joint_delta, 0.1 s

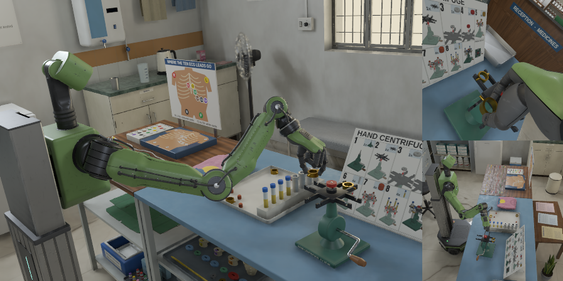R joints 58 45 76 -111 38, 535 -577 237, 0 0 -100, 30 -95 0, 16, tips 15 26 124, 15 68 125, 7 45 63, -11 43 56. Torso joints 597. Base. Camera -463 -1294 791, 61 72 -33, 74 -67 -10

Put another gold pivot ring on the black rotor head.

R476499498503535485t501511497i502490498m500500500r500500500 B500500500
